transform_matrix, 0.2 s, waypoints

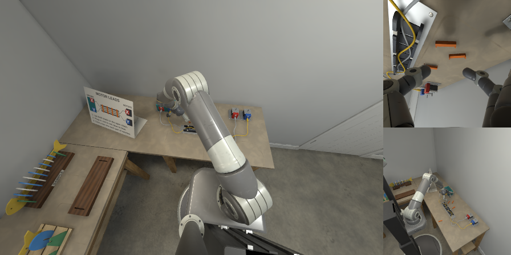R 616 288 889, 30 -46 -84, 87 50 3, 62, tips 0 -44 169, 30 125 157, 0 41 170, -30 124 158. Base. Camera 9 167 1693, 52 8 -85, 15 -99 0
matrix: -0.401 0.867 0.295 0.616 0.737 0.497 -0.457 0.288 -0.543 0.034 -0.839 0.889; gripper: 0.062; thumb: 0.000 -0.044 0.169; index: 0.030 0.125 0.157; middle: 0.000 0.041 0.170; ring: -0.030 0.124 0.158
base: 0.000 0.000 0.000

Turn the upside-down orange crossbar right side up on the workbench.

matrix: -0.402 0.867 0.296 0.615 0.736 0.498 -0.459 0.286 -0.545 0.034 -0.838 0.869; index: 0.030 0.126 0.156; middle: 0.000 0.041 0.171
